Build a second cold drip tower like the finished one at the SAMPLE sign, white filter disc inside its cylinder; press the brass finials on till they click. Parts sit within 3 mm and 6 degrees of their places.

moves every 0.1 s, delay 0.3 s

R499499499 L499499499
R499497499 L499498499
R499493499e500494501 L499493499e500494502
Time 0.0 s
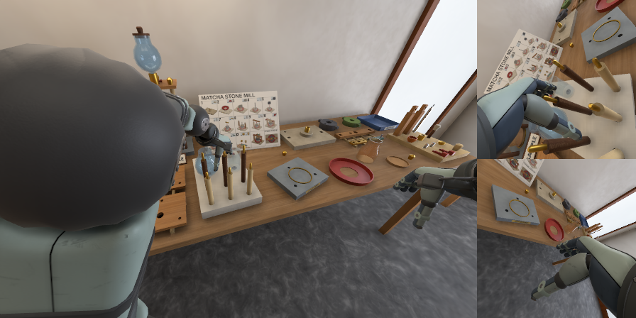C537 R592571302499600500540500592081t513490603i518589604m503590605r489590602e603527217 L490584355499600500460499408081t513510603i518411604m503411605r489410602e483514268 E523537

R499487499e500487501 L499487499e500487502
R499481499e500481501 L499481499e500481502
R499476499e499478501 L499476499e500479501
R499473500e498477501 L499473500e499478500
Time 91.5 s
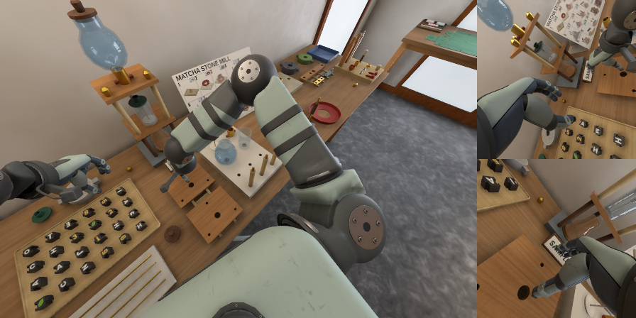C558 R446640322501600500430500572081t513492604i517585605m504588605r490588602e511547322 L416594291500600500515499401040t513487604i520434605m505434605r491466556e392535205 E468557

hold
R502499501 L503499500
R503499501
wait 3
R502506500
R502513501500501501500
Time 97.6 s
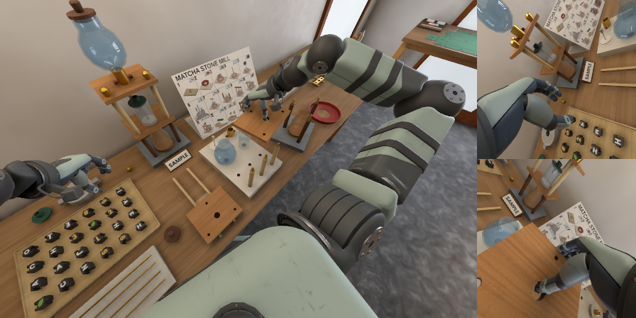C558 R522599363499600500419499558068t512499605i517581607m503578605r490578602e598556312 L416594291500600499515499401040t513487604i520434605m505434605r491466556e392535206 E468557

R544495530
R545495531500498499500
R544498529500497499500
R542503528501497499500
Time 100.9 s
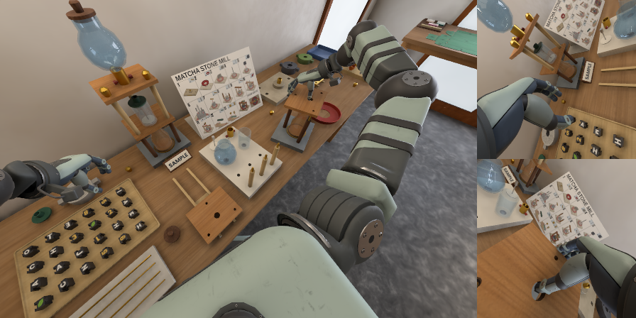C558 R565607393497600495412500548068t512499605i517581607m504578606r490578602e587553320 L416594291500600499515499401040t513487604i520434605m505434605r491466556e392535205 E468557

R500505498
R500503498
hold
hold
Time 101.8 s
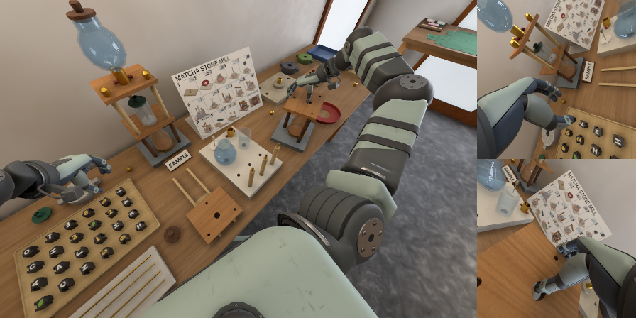C558 R566610393496600495412499548068t512499605i517581607m504578606r490578602e588555320 L416594291500600499515499401040t513487604i520434605m505434605r491466556e392535205 E468557

R500508499
R500506498
R499503498
hold
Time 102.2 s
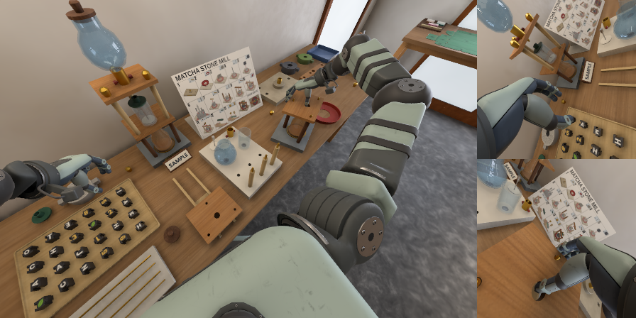C558 R566615393496600494413499548068t512499605i517581607m504578606r490578602e589557320 L416594291500600499515499401040t513487604i520434605m505434605r491466556e392535205 E468557

hold
hold
hold
Rt500508501i500498501m500496500r500498500
R500499498t500501500i501500500m500500501r500500501
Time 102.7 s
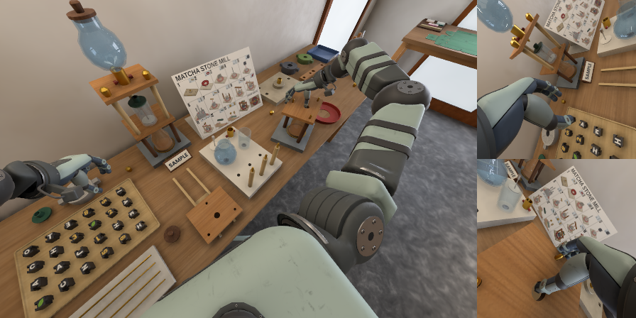C558 R565616393496600495413499548068t512499605i517581607m504578606r490578602e589558320 L416594291500600499515499401040t513487604i520434605m505434605r491466556e392535206 E468557

Rt500499500i500501500m500501500r500501500
Rr500501500
Rt500500501i499501500m500501500r500501500
R500498498t500500501i500501500m500501500r500502500
R500491498i500501500m500501500
R499484498i500501500
R496478497
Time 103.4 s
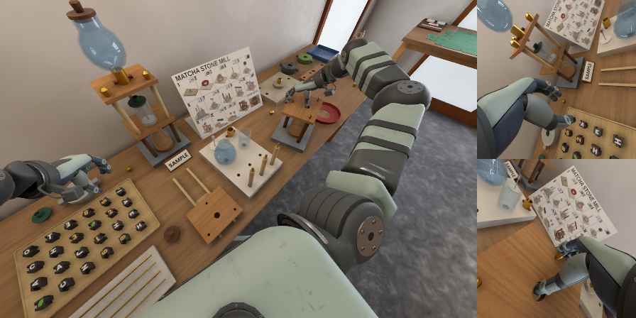C558 R566616393496600495413499548073t512495605i517582606m503580606r490580602e589558320 L416594291500600499515499401040t513487604i520434605m505434605r491466556e392535206 E468557

R492477495500502499500t500498500i500502500m500503500r500503500
R479480490500504499500i500503499m500505499r500505500
R467485484501506499500t501497499
R459492479501507499500
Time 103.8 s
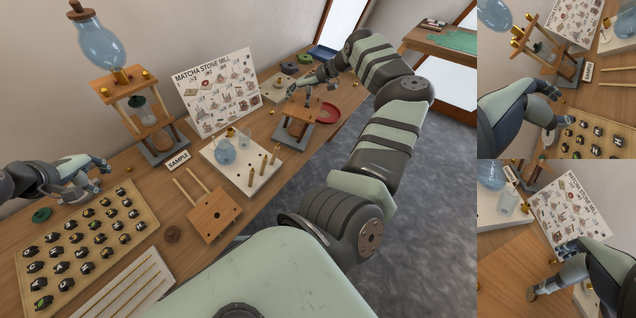C558 R565609392496600495413499549073t512497605i517583606m503580606r489581602e589555320 L416594291500600499515499401040t513487604i520434605m505434605r491466556e392535205 E468557

R454499475501507499500i501502500
R452507473501508499500t500499500
R453512473501508499500
R454517472501508500500
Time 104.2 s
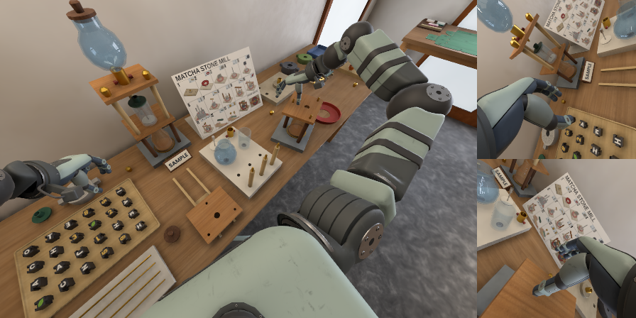C558 R547605384498600496418501557079t513494604i517584606m503585605r489586602e596557314 L416594291500600499515499401040t513487604i520434605m505434605r491466556e392535206 E468557

R456519472501508500500
R458520472501509499500
R459519474501509499500e484493513
R464516478501507500500
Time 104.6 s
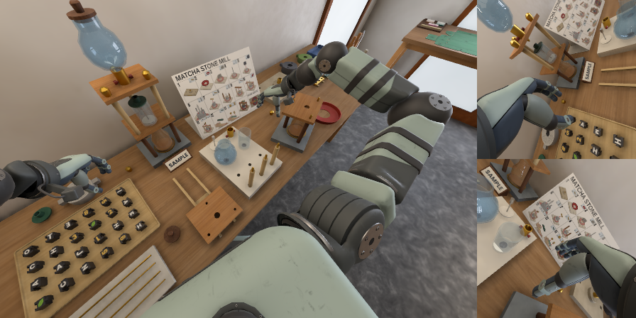C558 R528612373499600498426500567080t512493604i518585605m503585605r489586602e597560314 L416594292500600499515499401040t513487604i520434605m505434605r491466556e392535206 E468557

R471512483500505500500
R480508488
R487505491500501500500
R494502495
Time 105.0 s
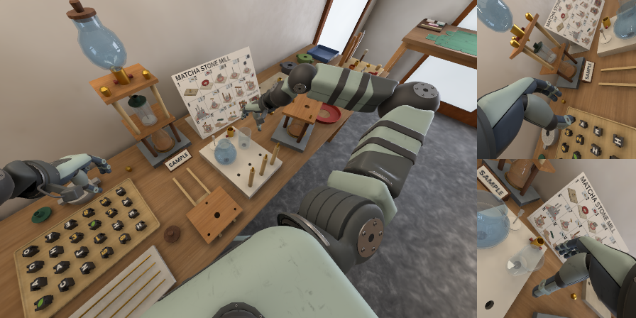C558 R514618365500600499433500574080t512493604i518585605m503585605r489586602e592557318 L416594291500600499515499401040t513487604i520434605m505434605r491466556e392535206 E468557

hold
hold
R501499499
hold
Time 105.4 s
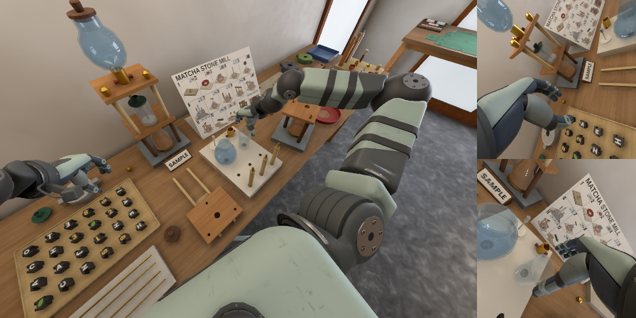C558 R509620362500600499434501575080t512493604i518585605m503585605r489586602e587554321 L416594291500600499515499401040t513487604i520434605m505434605r491466556e392535206 E468557

hold
R501499500
hold
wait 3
Rt500499500i500501500m500501501r500494500
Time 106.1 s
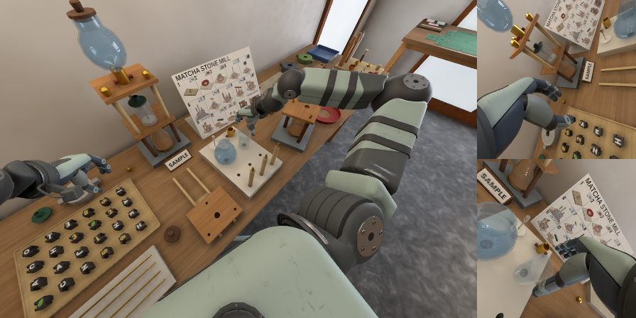C558 R509620363500600499434501575080t512493604i518585605m503585605r489586602e587554321 L416594291500600499515499401040t513487604i520434605m505434605r491466556e392535206 E468557

Rt500498499i501503499m501502500r500470495
Rt500497499i502503499m502503500r501453477
Rt500497499i502502499m502503500r502457457
Rr502476461
Rr501493477
hold
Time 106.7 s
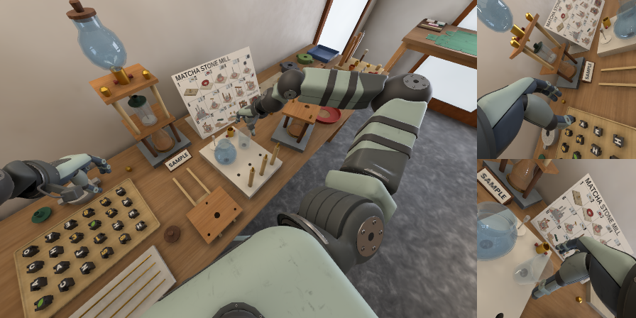C558 R509620363500600499434501575081t513491604i519587605m505588605r491547590e587554321 L416594291500600499515499401040t513487604i520434605m505434605r491466556e392535206 E468557

Rr500501496
R500502499t500505502i500499500m500497500r500501497
R500507500501501500500t500507502i500501500m500499500
R500511500t500514503i500498500m500496500r500500498
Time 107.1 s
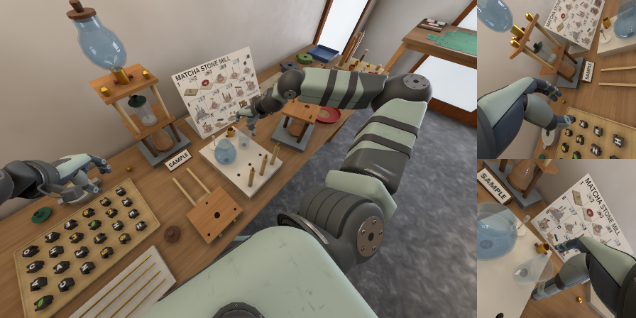C558 R509620363500600499434501575081t512489603i520585605m505589606r492533558e587554321 L416594291500600499515499401040t513487604i520434605m505434605r491466556e392535206 E468557

R500513499t501500500i500502499m500498500r500500499
R500514499t501500500m500499500
R501514499t500506501i500499500m500495500r500500499
R500512499t500498500i501503499m500499500r500500501
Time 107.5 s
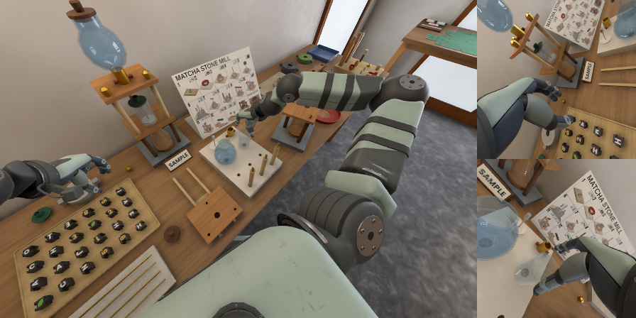C558 R509624363500600500435500576074t512498605i520582606m505587605r492534555e587555321 L416594291500600499515499401040t513487604i520434605m505434605r491466556e392535206 E468557

R500509499t500504501i500503499m500497500r500500501
R500505499t500494499i501506498m500501500
hold
hold
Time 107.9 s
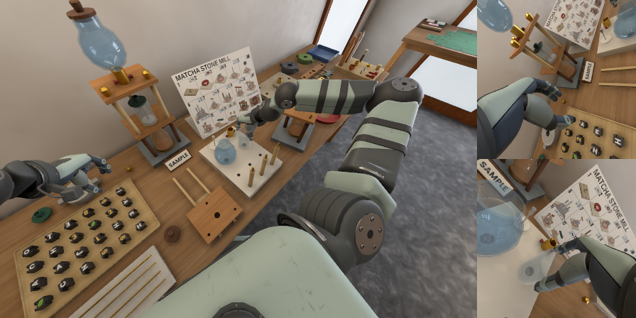C558 R509629363500600500435500576070t513499606i520579607m505584605r492534555e586557322 L416594291500600499515499401040t513487604i520434605m505434605r491466556e392535206 E468557

hold
Rt500502500i500503499m500497500
Rt500504500i500501499m500496500
Ri500501499m500496500
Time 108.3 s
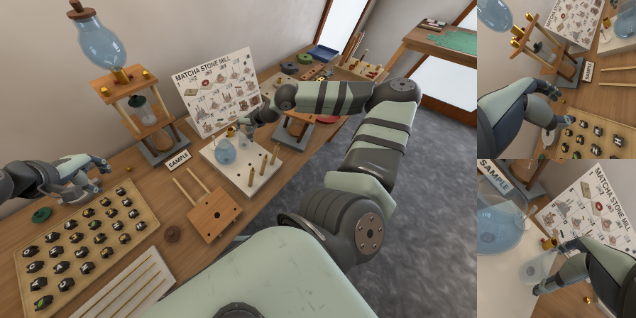C558 R509630363500600500435500576076t513494605i520581607m505584605r492534556e586558322 L416594291500600499515499401040t513487604i520434605m505434605r491466556e392535206 E468557

Rt500503500i500502499m500495500
Rt500503500i500503498m500495500
Rt500503500i500504498m500495500
Rt500503500i500508498m500495500
Rt500503500m500495500
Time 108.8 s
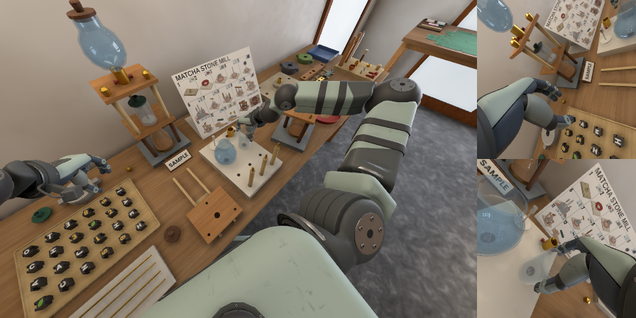C558 R509630363500600500435500576067t513499605i520579607m505579605r492534556e586558322 L416594291500600499515499401040t513487604i520434605m505434605r491466556e392535206 E468557

Rt500503500m500495500
Rm500495500
Rt500503500m500498500
Rt500500499m500501500
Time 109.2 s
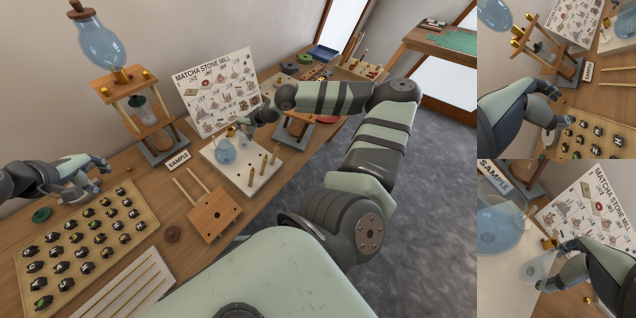C558 R509630363500600500435500576064t513503605i520585606m505573605r492534556e586558322 L416594291500600499515499401040t513487604i520434605m505434605r491466556e392535206 E468557

Rt500506500i500497501m500496499r500500499
Rt500515499i500493502m500492498r500500497
Rt501521499i500489503m500488498
hold
Rt500520498i500493501m500485498r500500498
Rm500484497r500500498
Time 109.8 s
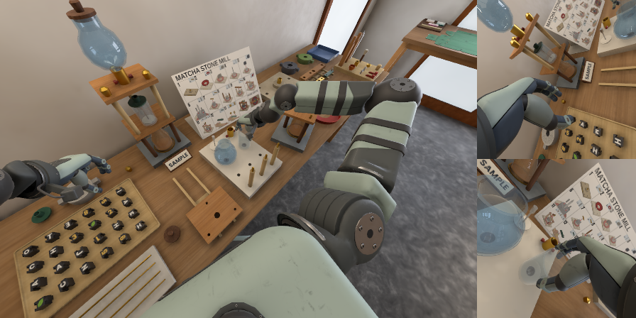C558 R509630363500600500435500576059t513506605i520584606m505571605r492534555e586558322 L416594291500600499515499401040t513487604i520434605m505434605r491466556e392535206 E468557

Rr500500498
Ri500499500r500500498
hold
Rr500500498
R500500499e495488500
Re491478499
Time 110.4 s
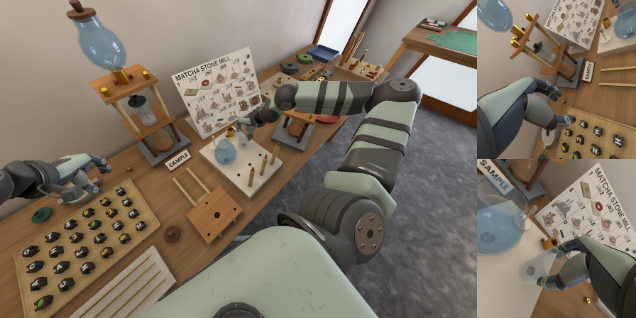C558 R509630363500600500435500576053t514508605i520575608m505571606r492534550e586558323 L416594291500600499515499401040t513487604i520434605m505434605r491466556e392535206 E468557

Rr500501499e489475499
Re486475499
Re484473498
Re481473497
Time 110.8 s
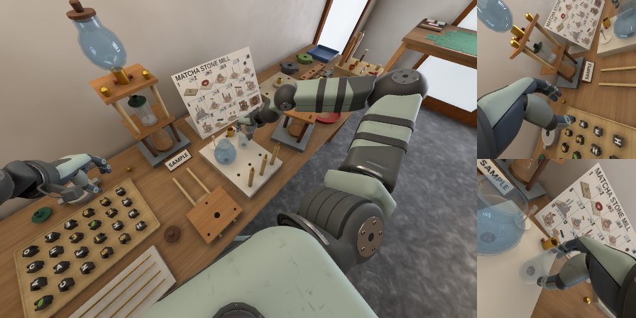C558 R509630363500600500435500576053t514508605i520575608m505571606r492534549e585553322 L416594292500600499515499401040t513487604i520434605m505434605r491466556e392535206 E468557

Rr500501499e478473497
R500500499e475473497
Re473475497
Re470476497
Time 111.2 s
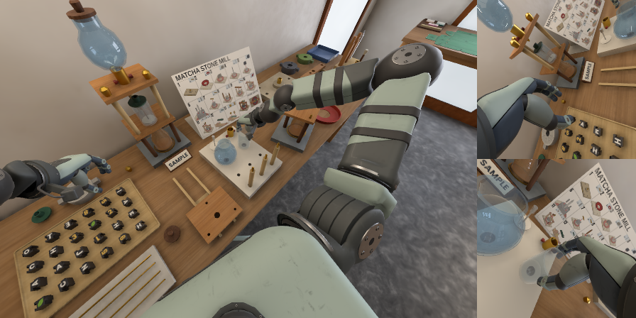C558 R509630363500600500435500576053t514508605i520575608m505571606r492535548e579542321 L416594292500600499515499401040t513487604i520434605m505434605r491466556e392535206 E468557

Re467479496
R500501499e465481496
Re463484496
Re461487496
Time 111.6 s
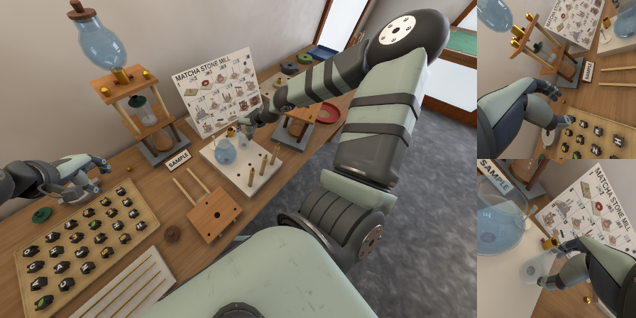C558 R509630363500600500435500576053t514508605i520575608m505571606r492536547e564528319 L416594292500600499515499401040t513487604i520434605m505434605r491466556e392535206 E468557

R500501499499500500500e461491495
Re460494495
Re459497496
Rt499519498e458501496
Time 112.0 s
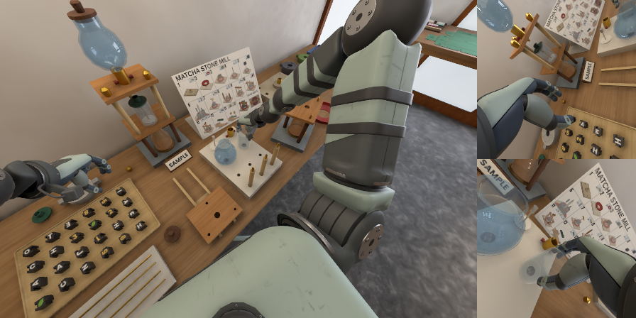C558 R509630363500600500435500576053t514508605i520575608m505571606r492536547e548522316 L416594292500600499515499401040t513487604i520434605m505434605r491466556e392535206 E468557

R501502499e459505496
Re460508496
Re461511496
Re462514497
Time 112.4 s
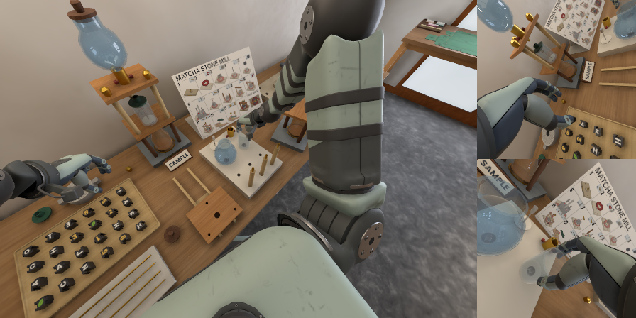C558 R509630363500600500435500576053t513508605i520575608m505571606r492536547e531521313 L416594291500600499515499401040t513487604i520434605m505434605r491466556e392535206 E468557

Re463517497
Re465520497
R501497499e476513495
R501490499
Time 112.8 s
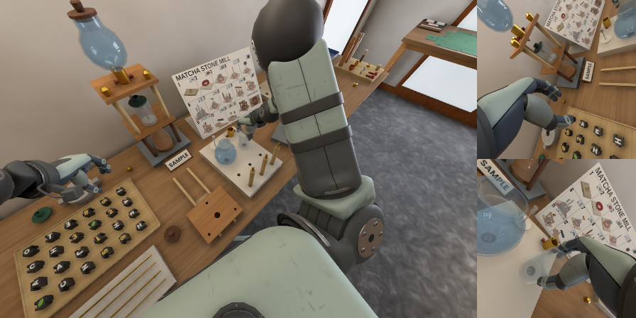C558 R510630363500600500435500576053t513508605i520575608m505571606r492536547e519525312 L416594292500600500515500401040t513487604i520434605m505434605r491466556e392535206 E468557

R501483499
R502477499
R506474500500501500500
R512472502500503500500
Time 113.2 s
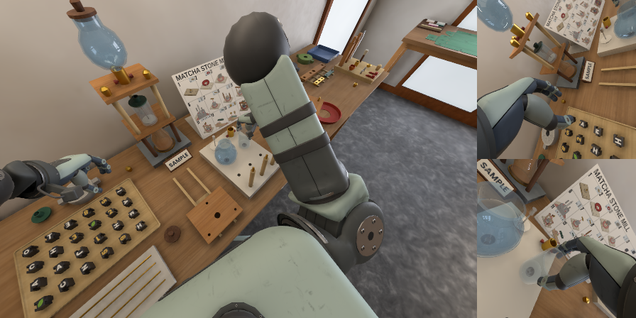C558 R510626363500600500435500576053t513508605i520575608m505571606r492536547e509527308 L416594291500600499515499401040t513487604i520434605m505434605r491466556e392535205 E468557

R521468506500504500500
R529465509500504500500
R534463510500504500500
R535462510500505500500
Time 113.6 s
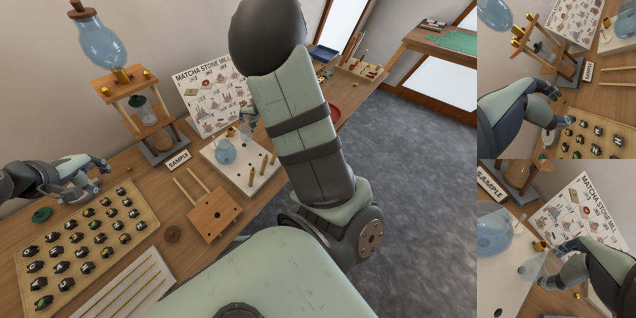C558 R513616364500600500437500578053t513508605i520575608m505571606r492536547e511522304 L416594291500600500515499401040t513487604i520434605m505434605r491466556e392535206 E468557

R535463510500505500500e519488496
R536464511500506500500e516493499
R537465512500506500500e518494501
R538467513500506500500
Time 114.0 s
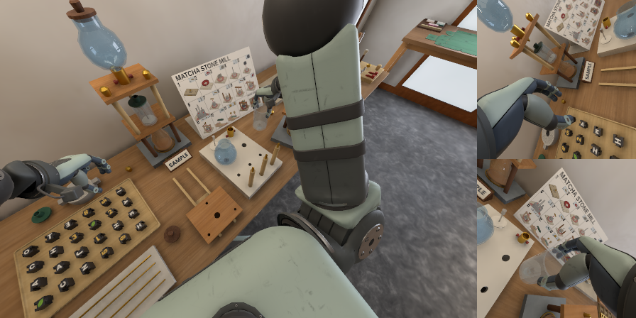C558 R527600368500600500442500582053t513508605i520575608m505571606r492536547e520515301 L416594291500600499515499401040t513487604i520434605m505434605r491466556e392535206 E468557

R541470513501506500500
R543473514501506500500
R544479515500506500500
R546485517500506500500
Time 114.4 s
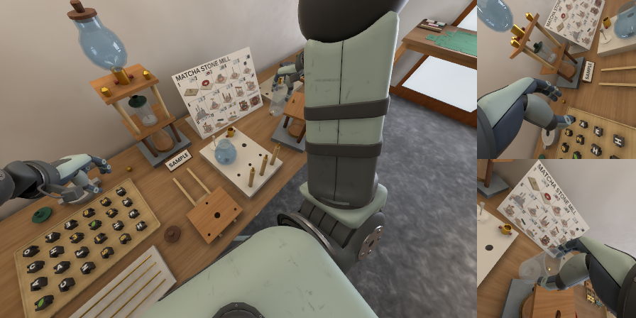C558 R543586374500600500450500586053t513508605i520575608m505571606r492536547e529512300 L416594291500600499515499401040t513487604i520434605m505434605r491466556e392535206 E468557

R545493518500506500500
R543501517501506500500
R535509513501505500500
R525514509501504500500
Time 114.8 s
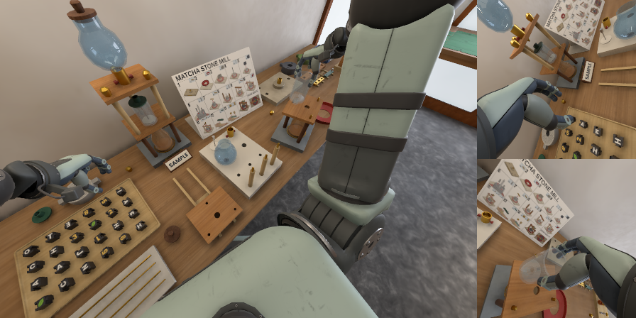C558 R562579381500600500458500591053t513508605i520575608m505571606r492536547e543511303 L416594291500600500515499401040t513487604i520434605m505434605r491466556e392535206 E468557

R513515505
R504513501500501499500
R500507499
R499501498
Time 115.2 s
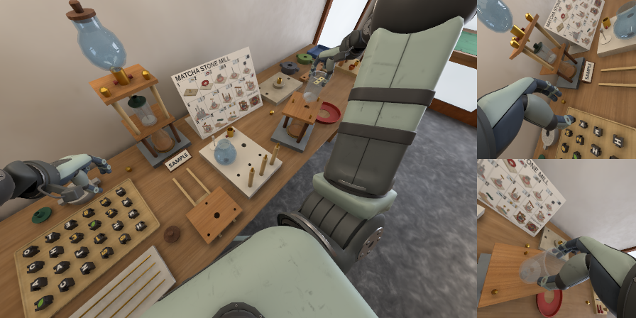C558 R575584387500600500464500593053t513508605i520575608m505571606r492536547e554516309 L416594291500600499515499401040t513487604i520434605m505434605r491466556e391535205 E468557

hold
hold
hold
hold
